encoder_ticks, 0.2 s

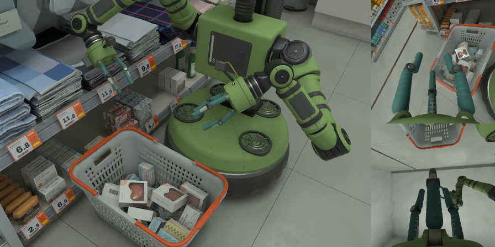R joints 141 -8 137 108 -106 -95 2, 454 -205 563, 19 78 -60, -90 -11 -42, 51. L joints 53 44 -23 133 -110 82 20, 474 95 598, 59 -61 -53, -73 -69 -2, 51. Torso joints 176. Camera 1073 402 1149, -65 -38 -65, -54 84 5
3647,1956,3607,3279,843,965,2067,51,2651,2549,1783,3565,801,2981,2270,51,176

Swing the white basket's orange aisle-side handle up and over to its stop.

3595,1926,3637,3212,828,1009,2030,51,2602,2564,1745,3567,742,3009,2344,51,177
